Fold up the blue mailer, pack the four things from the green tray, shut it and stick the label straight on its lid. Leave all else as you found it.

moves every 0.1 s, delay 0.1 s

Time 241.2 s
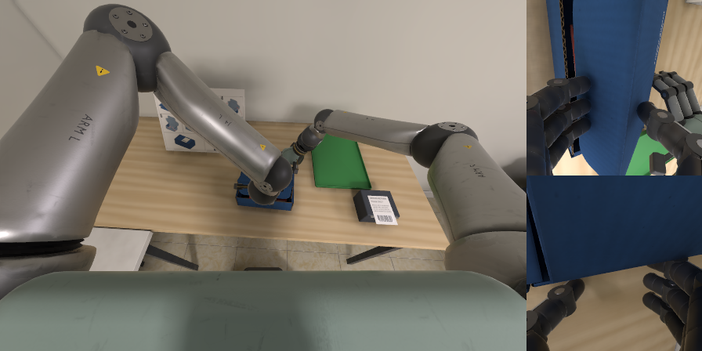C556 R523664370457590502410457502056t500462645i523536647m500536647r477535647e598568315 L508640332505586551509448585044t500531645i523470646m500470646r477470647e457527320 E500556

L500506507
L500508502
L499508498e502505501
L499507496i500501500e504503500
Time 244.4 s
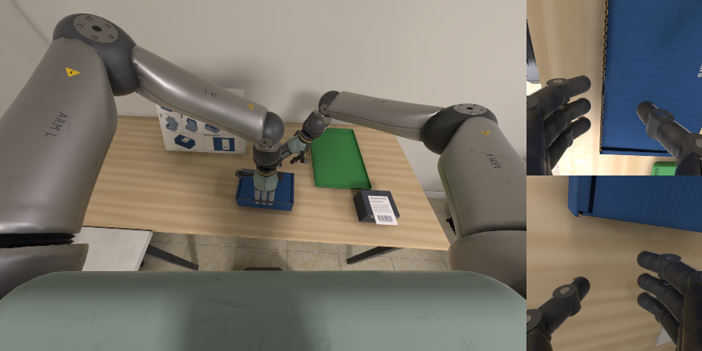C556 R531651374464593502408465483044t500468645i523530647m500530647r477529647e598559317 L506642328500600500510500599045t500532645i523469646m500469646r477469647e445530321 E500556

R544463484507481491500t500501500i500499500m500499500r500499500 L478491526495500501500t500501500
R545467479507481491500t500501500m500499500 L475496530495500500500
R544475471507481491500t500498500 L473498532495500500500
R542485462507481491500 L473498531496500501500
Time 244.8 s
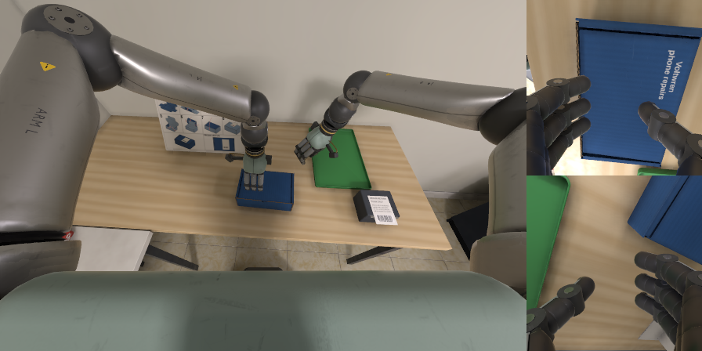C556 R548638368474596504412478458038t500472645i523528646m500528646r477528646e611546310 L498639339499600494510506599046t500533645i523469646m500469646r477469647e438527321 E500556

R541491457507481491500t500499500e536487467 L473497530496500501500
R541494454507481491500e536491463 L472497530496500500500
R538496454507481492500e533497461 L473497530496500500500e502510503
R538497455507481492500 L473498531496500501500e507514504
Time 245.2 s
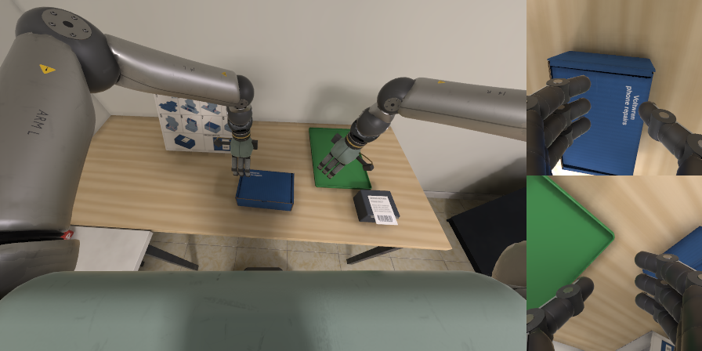C556 R569633348486598511429498430039t500471645i523528647m500528647r477528647e628541294 L484638355499599486511514598046t500533645i523469646m500469646r477469647e436528321 E500556

R539498455507482491500 L473499531496500501500e512519505
R540499455507482491500 L475499529496500501500e518519505
R541502456507482492500 L485499516
R542506458507481492500 L495499504500500500500
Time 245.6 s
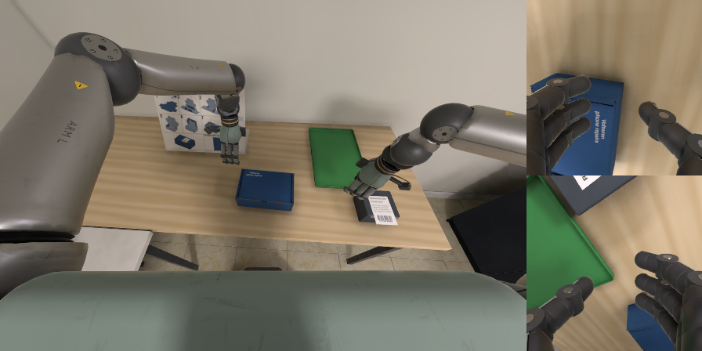C556 R587633329494598519452514413039t500471645i523528647m500528647r477528647e642543271 L474638368498598480510521597046t500533645i523469646m500469646r477469647e439535322 E500556

R543509458507481491500 L498499498
R542510460507482491500
R543512462507482491500e498529413
R541512464507482492500
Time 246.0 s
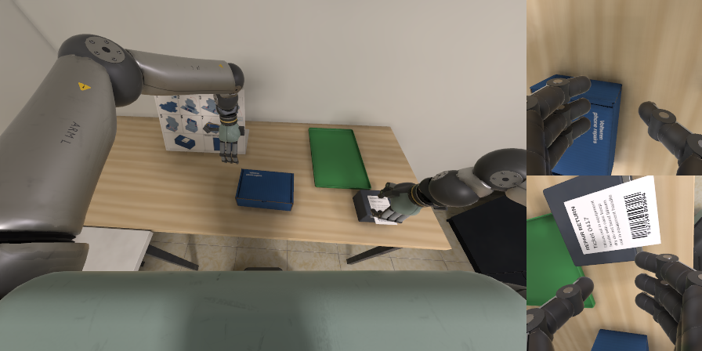C556 R607637312500596529481529406039t500471645i523528647m500528647r477528647e649553238 L473638368498598480510521597046t500533645i523469646m500469646r477469647e440535323 E500556

R524507478505489495500
R508502492
hold
hold
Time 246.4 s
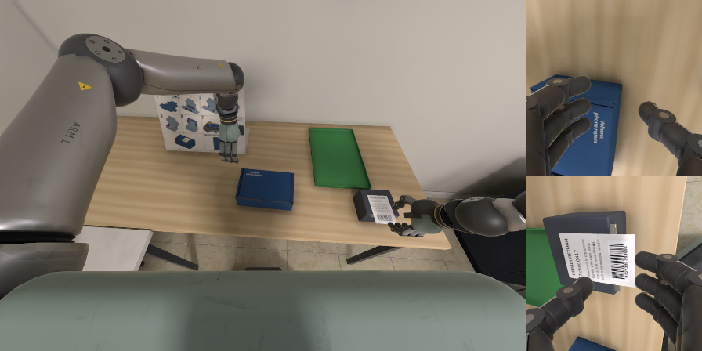C556 R616640305501594535495535407039t500471645i523528647m500528647r477528647e645560214 L473638369498598480510520597046t500533645i523469646m500469646r477469647e440535324 E500556

hold
hold
R499498497 L499498497
R499498498 L499498497
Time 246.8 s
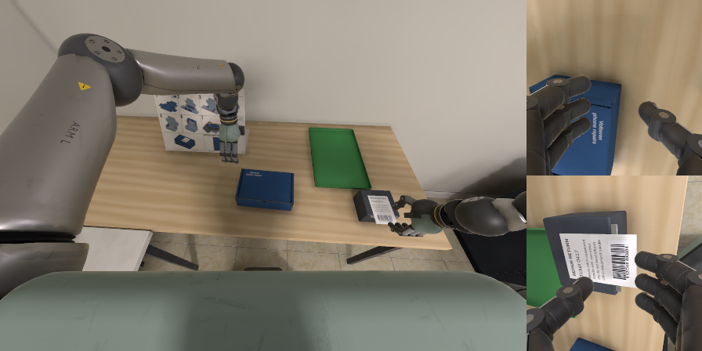C556 R616640304501594535495535406039t500471645i523528647m500528647r477528647e645560214 L473638368498598480510520597046t500533645i523469646m500469646r477469647e440535323 E500556

hold
L499499498
hold
hold
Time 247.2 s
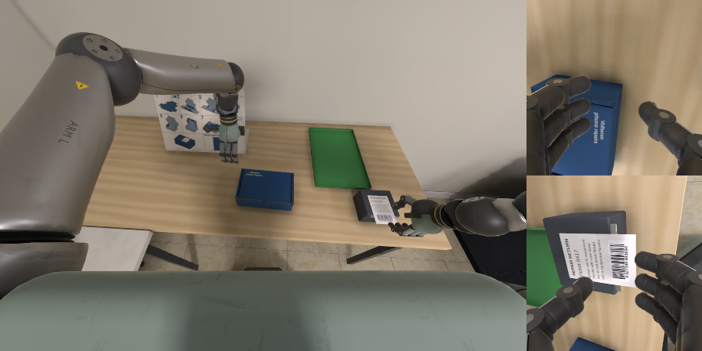C556 R616640304501594535495535406039t500471645i523528647m500528647r477528647e645560213 L473638368498598480510520597046t500533645i523469646m500469646r477469647e439535323 E500556

R497505498499500500500
R496512497499500499500 L499499499
R497516498
R498517499
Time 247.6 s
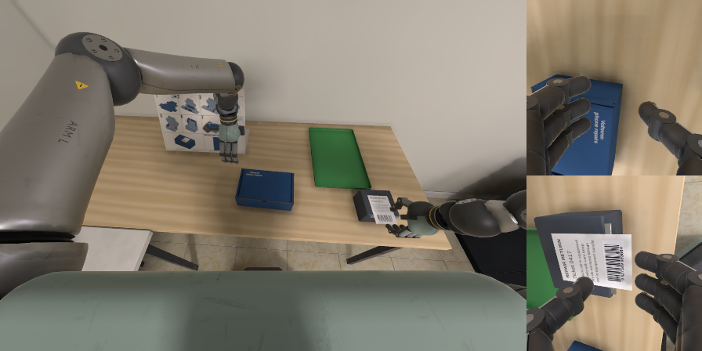C556 R615643304502594534495534406039t500471645i523528647m500528647r477528647e646560215 L473637368498598480510520597046t500533645i523469646m500469646r477469647e439535323 E500556

R499517499
R499515499e501501505
R500512501
R500510503
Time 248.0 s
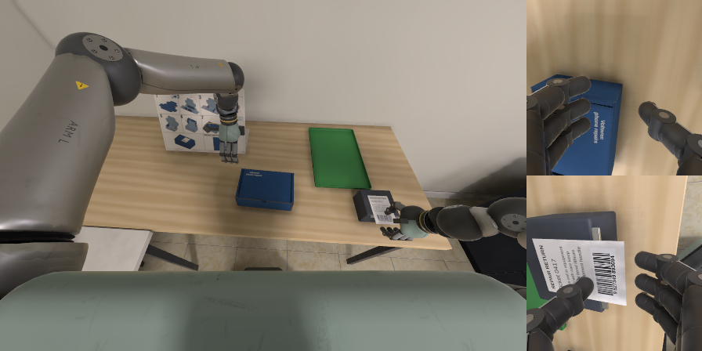C556 R615651304502594534495534406039t500471645i523528647m500528647r477528647e646560217 L473638368498598480510520597046t500533645i523469646m500469646r477469647e439535323 E500556

R499506506e504494515
R499501509e504491519
R499499511e504493519
R500498511e503494518
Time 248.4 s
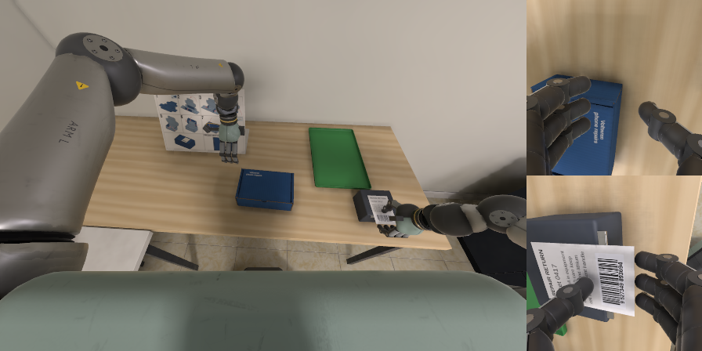C556 R615654308502594534495534406039t500471645i523528647m500528647r477528647e648558222 L473638368498598480510520597046t500533645i523469646m500469646r477469647e439535323 E500556

R500498506
hold
hold
R499498498t500501500i500498500m500498500r500498500
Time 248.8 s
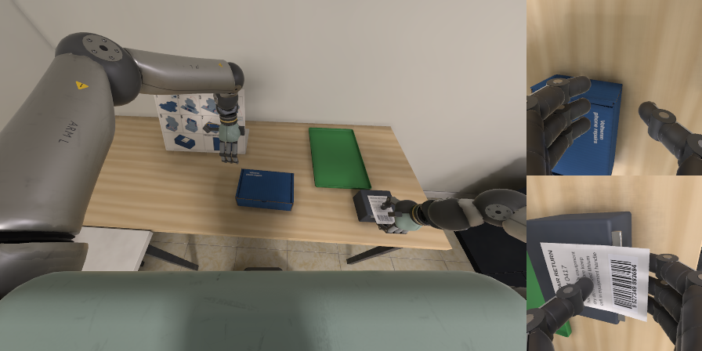C556 R616653310502594534495534406039t500471645i523528647m500528647r477528647e648556226 L473638368498598480510520597046t500533645i523469646m500469646r477469647e439535323 E500556

R499497498t500505500i500495500m500495500r500495500
R499496498
R499496498i500495500m500495500r500495500
R499497497t500504500i500495500m500495500r500495500
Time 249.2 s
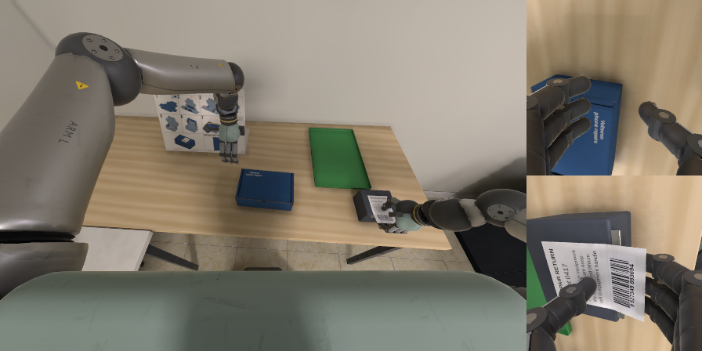C556 R616653310502594534495534406032t500474645i523524647m500524646r477524647e648556225 L473638368498598480510520597046t500533645i523469646m500469646r477469647e439535323 E500556

R499498496t500504500i500495500m500495500r500495500
R499498496t500504500i500495500m500495500r500495500
R499498496t500504500i500495500m500495500r500495500
R499497496t500504500i500495500m500495500r500495500
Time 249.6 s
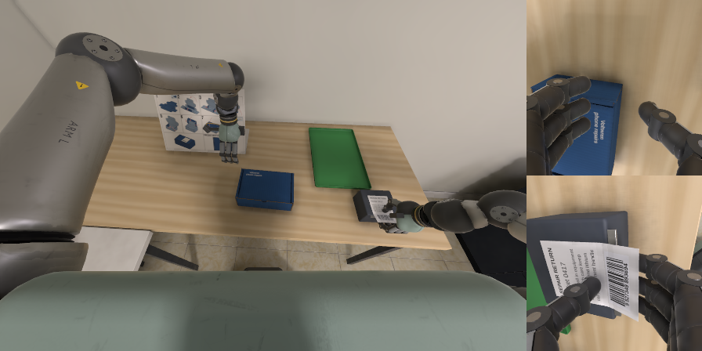C556 R616652309502594534495534406022t500478645i523518647m500518647r477518647e648556224 L473638368498598480510520597046t500533645i523469646m500469646r477469647e439535323 E500556

R499497497t500504500i500495500m500495500r500495500
R499498497t500504500i500495500m500495500r500495500
R499498496t500504500i500495500m500495500r500495500
R499498496t500504500i500495500m500495500r500495500
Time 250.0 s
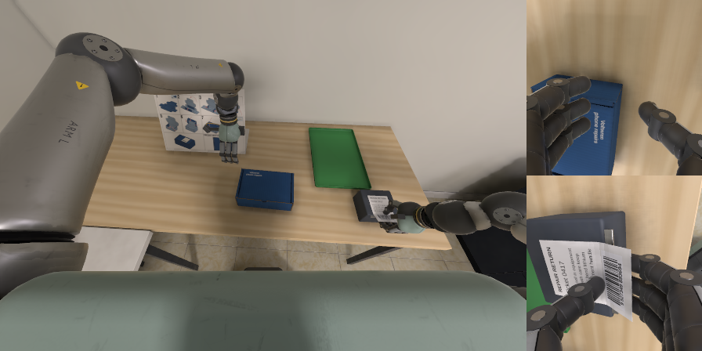C556 R616651308502594534495534406012t500483645i523513647m500513647r477513647e648556222 L473638368498598480510520597046t500533645i523469646m500469646r477469647e439535323 E500556

R499497496t500504500i500495500m500495500r500495500
R499497497t500504500i500495500m500495500r500495500
R499497498t500504500i500495500m500495500r500495500
R499497499t500504500i500496500
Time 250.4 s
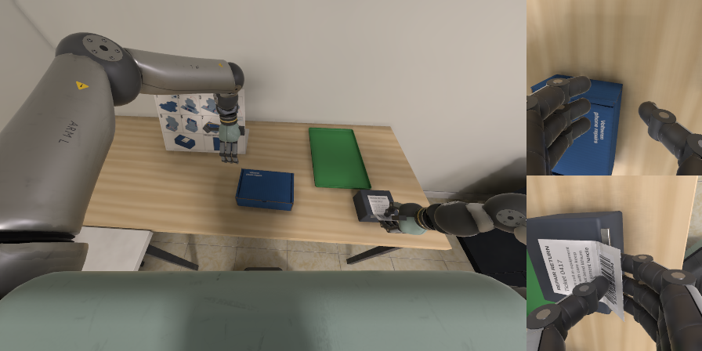C556 R615651307502594534495534406003t500487645i523507647m500507647r477507647e647556221 L473638368498598480510520597046t500533645i523469646m500469646r477469647e439535323 E500556

R499497499t500504500
Rt500502499i500499499m500498499r500499499
Rt500504498i500498499m500497498r500498499
Rt500507496i500497498m500495497r500497498
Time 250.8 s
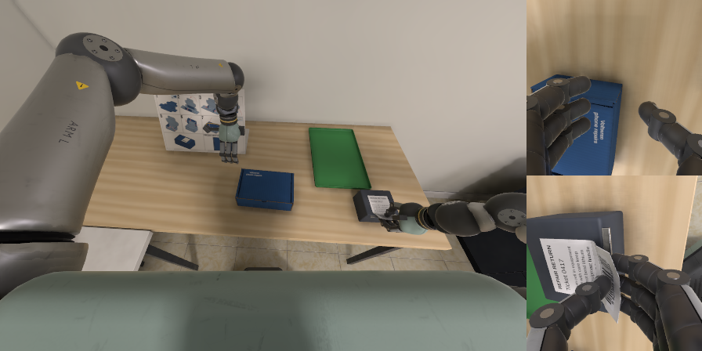C556 R615650306502594534495534406000t500488645i523504646m500506647r477504646e647556220 L473638368498598480510520597046t500533645i523469646m500469646r477469647e439535323 E500556

hold
R499498498t500507497i500497499m500494498r500497499
hold
hold
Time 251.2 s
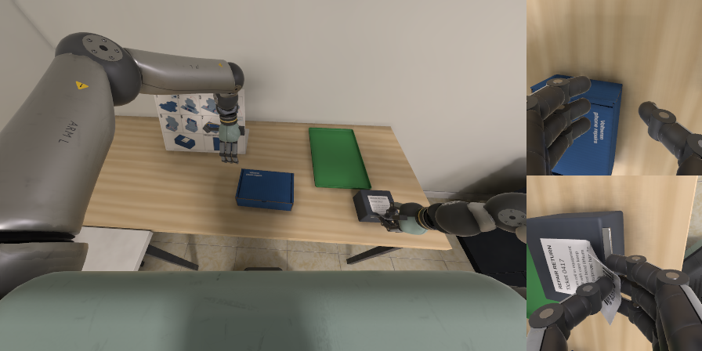C556 R615650306502594534495534406000t500490644i523501645m500506647r477501645e647556220 L473638368498598480510520597046t500533645i523469646m500469646r477469647e439535323 E500556

hold
Rm500493497
hold
hold
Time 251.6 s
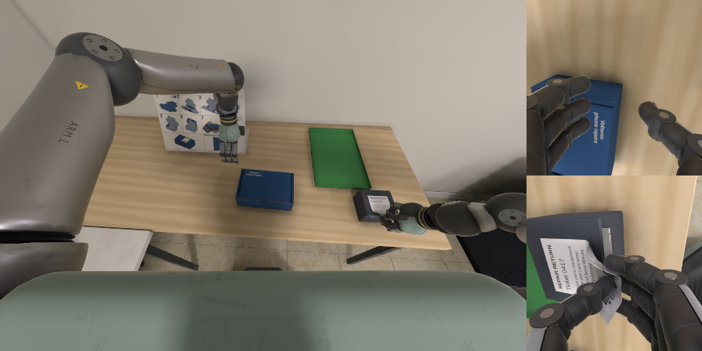C556 R615650306502594534495534406000t500491644i523501645m500506647r477500645e647556220 L473638368498598480510520597046t500533645i523469646m500469646r477469647e439535323 E500556

hold
R499496499t500504499 L499499498
R499492499m500494497 L500499497
R499488498t500503499i500501500r500501500
R499484496
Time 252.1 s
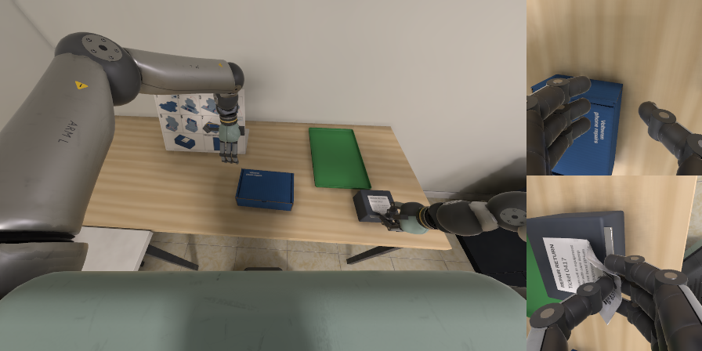C556 R615649306502594534495534406000t500491644i523501645m500506647r477500645e647556220 L473638368498598480510520597046t500533645i523469646m500469646r477469647e439535323 E500556

R499479496m500496498
R499476496t500502499e498503496
R499473497m500495498
R499470500r500500501 L499500499
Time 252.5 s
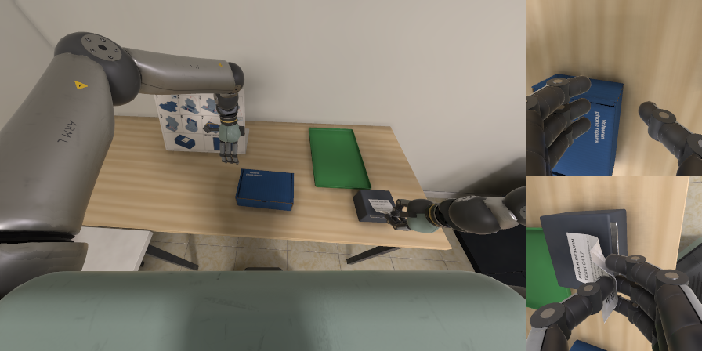C556 R615640305502594534495534406000t500491644i523501645m500505646r477501645e646557217 L474638368498598480510520597046t500533645i523469646m500469646r477469647e439535323 E500556

R497465511501501500500
R492461526503501500500i500500501e508485531
R482474539503500499500e510481552
R473489547503500499500
